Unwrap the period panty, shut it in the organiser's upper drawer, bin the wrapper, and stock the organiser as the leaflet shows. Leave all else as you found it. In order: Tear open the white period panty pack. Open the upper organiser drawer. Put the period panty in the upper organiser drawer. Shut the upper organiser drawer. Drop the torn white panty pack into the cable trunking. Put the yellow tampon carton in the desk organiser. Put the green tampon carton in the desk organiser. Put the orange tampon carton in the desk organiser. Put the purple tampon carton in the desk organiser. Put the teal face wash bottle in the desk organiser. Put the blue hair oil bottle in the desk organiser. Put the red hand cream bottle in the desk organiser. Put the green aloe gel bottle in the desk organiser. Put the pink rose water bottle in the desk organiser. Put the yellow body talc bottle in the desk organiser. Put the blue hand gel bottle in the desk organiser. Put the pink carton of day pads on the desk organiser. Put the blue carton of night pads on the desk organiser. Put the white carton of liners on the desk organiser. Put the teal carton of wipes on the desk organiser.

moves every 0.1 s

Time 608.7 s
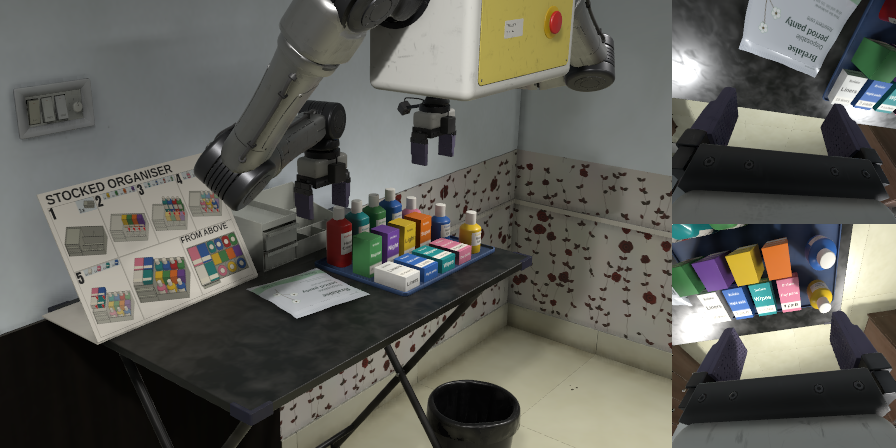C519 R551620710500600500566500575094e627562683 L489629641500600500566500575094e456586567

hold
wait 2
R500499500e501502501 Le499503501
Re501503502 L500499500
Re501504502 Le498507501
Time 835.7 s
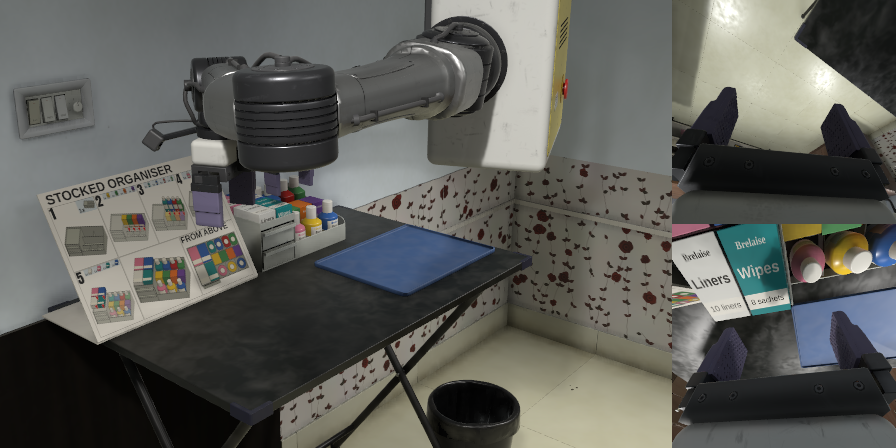C519 R471634701500600500567500575094e545568729 L457592529500600500532500595094e484541452

R545484481
R544484481
R544484482
R541485483500500500500
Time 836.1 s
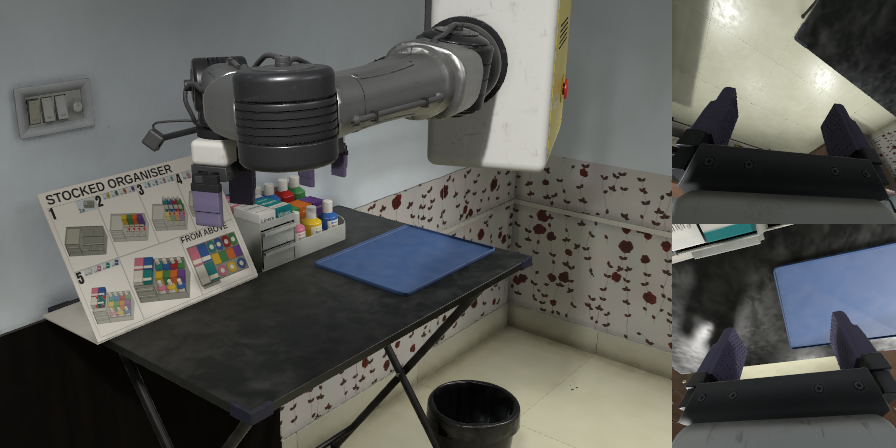C519 R490627693500600500567500575094e559564733 L457592529500600500532500595094e484541452

R537487484
R528490488
R518493493
R508497496
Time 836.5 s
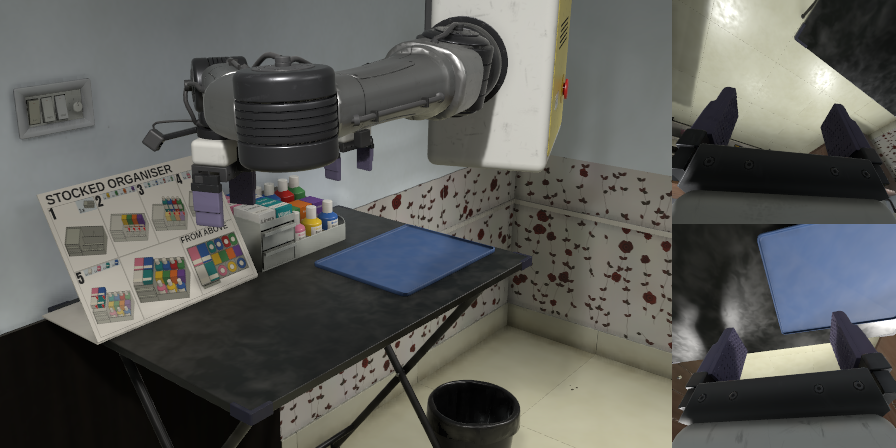C519 R503622688500600500567500575094e568560735 L457592529500600500532500595094e484541452

hold
hold
hold
hold
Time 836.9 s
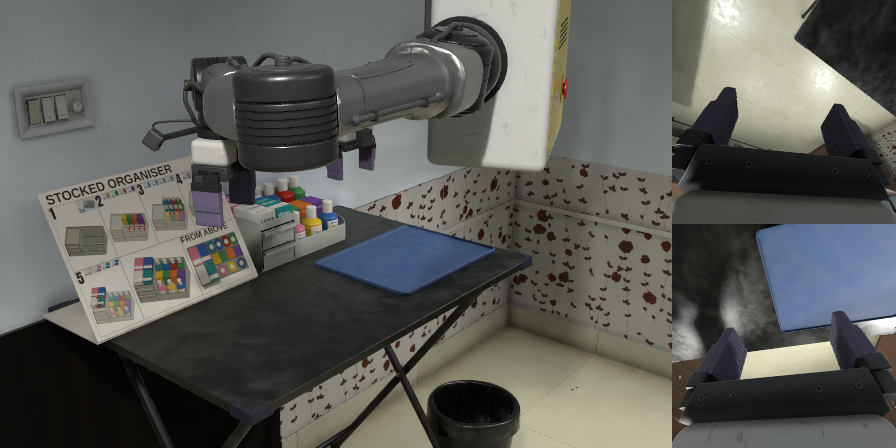C519 R503622687500600500567500575094e568560735 L457592529500600500532500595094e484541452

hold
hold
hold
hold
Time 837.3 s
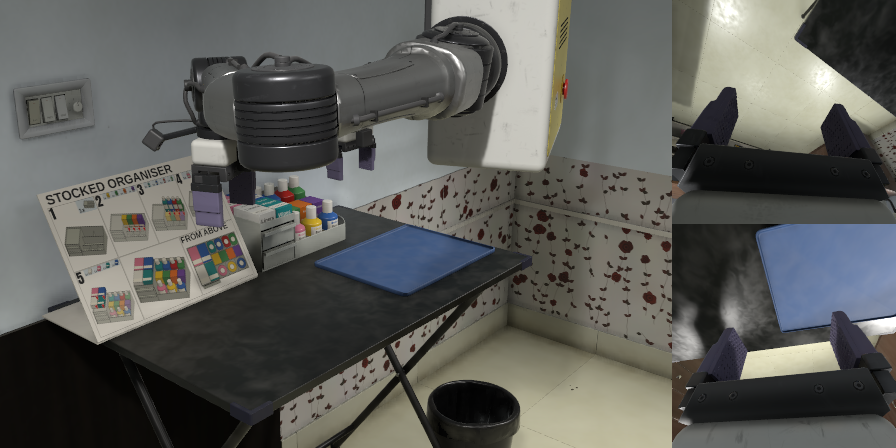C519 R503622687500600500567500575094e568560735 L457592529500600500532500595094e484541452

done
